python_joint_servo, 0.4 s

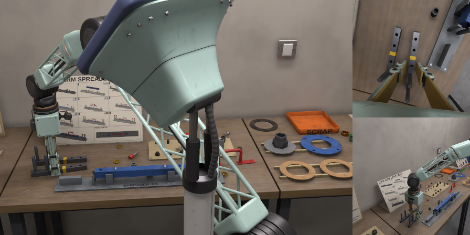R joints -14 48 78 0 55 121, 922 216 18, -1 0 -100, -96 29 0, 36. Torso joints 17. Base. Camera -490 549 869, 77 -48 -42, -53 -85 0
arm.servo_j([-0.239, 0.832, 1.356, -0.003, 0.961, 2.104])
arm.gripper.move(0.036)
torso.move(0.017)
base.move(0.000, 0.000, 0.000)

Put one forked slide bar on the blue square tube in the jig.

arm.gripper.move(0.000)
